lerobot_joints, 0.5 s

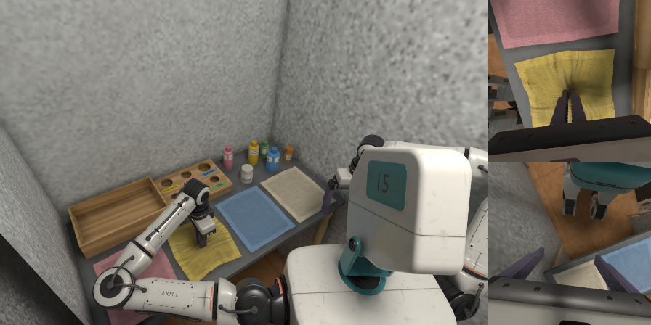R joints 157 19 -131 106 -31 75 -126, 360 -97 944, 0 0 -100, 0 100 0, 128. L joints 128 87 -112 124 100 -101 -20, 326 384 816, 0 0 -100, 85 53 0, 8. Torso joints 171. Base. Camera -220 301 1666, 75 -7 -66, -5 -100 4
{"right_j1.pos": 157.2, "right_j2.pos": 18.9, "right_j3.pos": -130.8, "right_j4.pos": 105.8, "right_j5.pos": -30.5, "right_j6.pos": 74.6, "right_j7.pos": -126.3, "right_grip.pos": 100, "left_j1.pos": 127.5, "left_j2.pos": 86.8, "left_j3.pos": -112.3, "left_j4.pos": 124.3, "left_j5.pos": 100.2, "left_j6.pos": -101.3, "left_j7.pos": -19.7, "left_grip.pos": 6, "t1.pos": 171.2, "forward.pos": 0.0, "left.pos": 0.0, "turn_left.pos": 0.0}

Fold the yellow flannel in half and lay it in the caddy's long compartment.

{"right_j1.pos": 157.2, "right_j2.pos": 18.9, "right_j3.pos": -130.8, "right_j4.pos": 105.8, "right_j5.pos": -30.5, "right_j6.pos": 74.6, "right_j7.pos": -126.3, "right_grip.pos": 100, "left_j1.pos": 128.4, "left_j2.pos": 86.1, "left_j3.pos": -110.8, "left_j4.pos": 123.5, "left_j5.pos": 101.8, "left_j6.pos": -103.1, "left_j7.pos": -19.6, "left_grip.pos": 6, "t1.pos": 171.2, "forward.pos": 0.0, "left.pos": 0.0, "turn_left.pos": 0.0}
